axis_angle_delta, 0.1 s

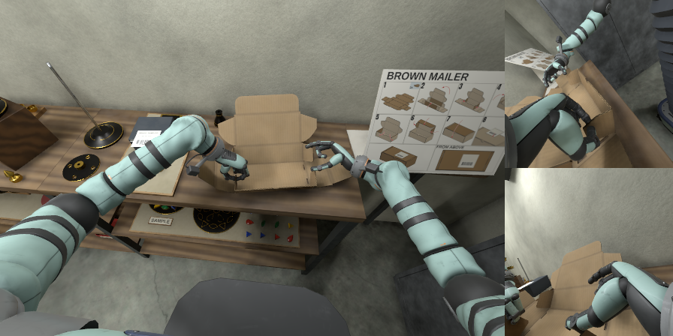R 519 -120 85, -14 95 -29, 97 19 16, 43, tips 13 2 105, 12 77 105, 5 37 62. L 443 92 46, -9 -2 -100, -19 98 0, 0, tips 14 -31 90, 16 -42 91, 6 -37 54. Base. Head 6 50. Camera 102 7 578, 59 7 -81, 10 -99 -1

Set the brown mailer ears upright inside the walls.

right position: 0.0 0.0 0.0; gripper: 4.3; thumb: 0.0 0.0 0.0; index: 0.0 0.0 0.0; middle: 0.0 0.0 0.1
left position: 0.9 0.2 -0.5; rotation: -0.24 0.97 0.00 3.6; thumb: 0.3 -1.2 -0.7; index: 0.3 1.2 -0.9; middle: 0.0 0.0 -0.1
base: 0.0 0.0 0.0
